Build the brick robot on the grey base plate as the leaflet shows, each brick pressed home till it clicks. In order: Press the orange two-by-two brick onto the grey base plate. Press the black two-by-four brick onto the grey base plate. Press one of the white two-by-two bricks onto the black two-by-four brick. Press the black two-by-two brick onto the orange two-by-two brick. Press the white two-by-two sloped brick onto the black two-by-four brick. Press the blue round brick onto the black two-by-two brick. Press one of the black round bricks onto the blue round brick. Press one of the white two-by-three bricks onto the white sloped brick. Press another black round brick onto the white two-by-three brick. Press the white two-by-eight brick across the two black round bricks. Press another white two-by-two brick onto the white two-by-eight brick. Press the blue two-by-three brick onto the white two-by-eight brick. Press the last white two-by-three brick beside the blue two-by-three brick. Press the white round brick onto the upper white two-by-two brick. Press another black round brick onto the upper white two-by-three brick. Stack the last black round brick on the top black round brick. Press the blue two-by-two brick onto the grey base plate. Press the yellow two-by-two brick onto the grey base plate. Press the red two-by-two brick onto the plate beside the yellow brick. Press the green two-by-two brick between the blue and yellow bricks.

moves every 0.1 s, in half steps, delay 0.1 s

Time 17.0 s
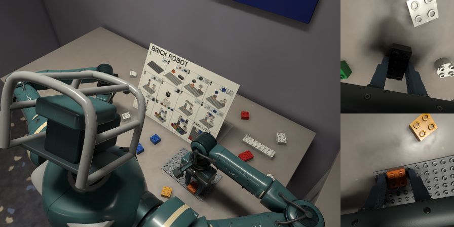C548 R515709351490599489427500568042e574660304 L426710445486599504474500404030e361656425

R562458507502512498503 L546446452500510500500
R586474510504518496500 L563458435500514500500
R600492511504522494500 L570474425498514500500e564464537
R604502511504524494500 L572488421498514500500e578462538
R606506511504524494500 L574494419498514500500
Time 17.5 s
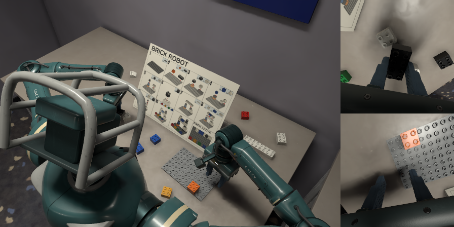C548 R536701354492599493438500579045e575656293 L441699429486599506464501407030e372649432

R606508513504524494500 L574498417498514500500
R604510511504524494500 L574500419498516500500
R604512511502524492500e499498482 L574502419498516498500
R606512511502524492500e498496492 L576502419498514498500
R596510512502522492500 L574500421498514498500
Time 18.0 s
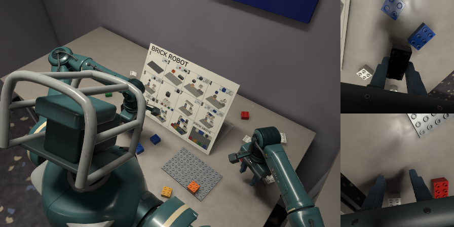C548 R565704357496600498458500591045e575657284 L461699407487599508451501413030e400641441

R588510510502520492500 L574500419498514500500e623482488
R568508507502514494500 L574502419498514500500e621480476
R546506506502508496500 L574502421498516498500
R524504505 L574504421498516498500
L574510421498514498500
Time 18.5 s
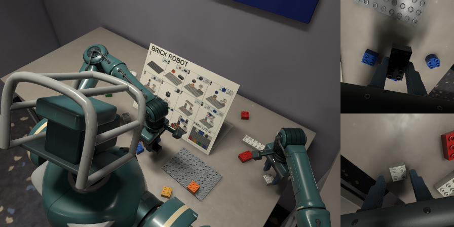C548 R584706359500600500471500596045e575657284 L481699386488599510439500421030e434636436

R500500500500500500500 L565520429500512498500
L555526443500512500500
L534532466
L515534487e521512489
L504522498
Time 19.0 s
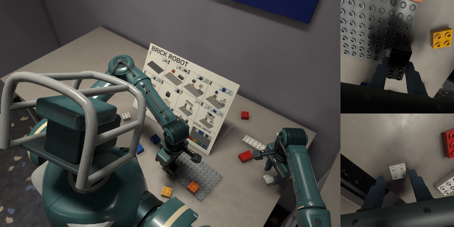C548 R584706359500600500471500596045e575658285 L495706371488599511432500427030e457639425

hold
L500500500
hold
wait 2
R500522502 L500506506500502498500
R498544504 L500512510502504498500
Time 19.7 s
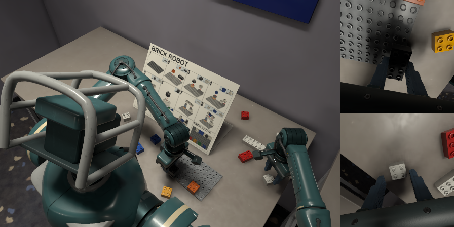C548 R584706359500600500471500596045e575658285 L495707371489599511432500427030e457640425

R498542504 L500512506
R500528500500500500476 L500510502
R500514500 L500508500
R500506500 L500508500
L500506502
